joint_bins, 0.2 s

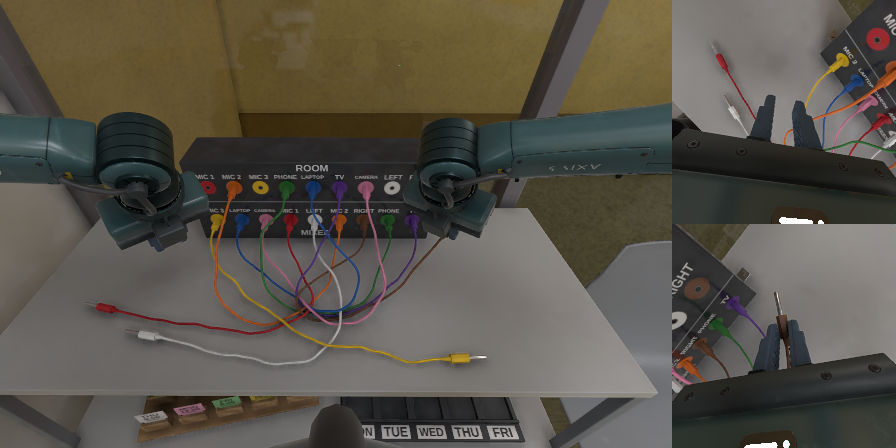R joints 105 34 -111 108 -110 85 -68, 506 -181 926, 40 -29 -87, -59 -80 0, 12. L joints 115 48 -118 120 -107 84 -69, 464 250 946, 37 30 -88, 62 -78 0, 23. Torso joints 345. Base. Head 0 41. Camera 113 0 1281, 75 0 -66, 0 -100 0

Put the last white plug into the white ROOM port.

133 129 132 129 129 121 102 0 120 130 123 135 123 137 163 52 128 128 128 128 128 128
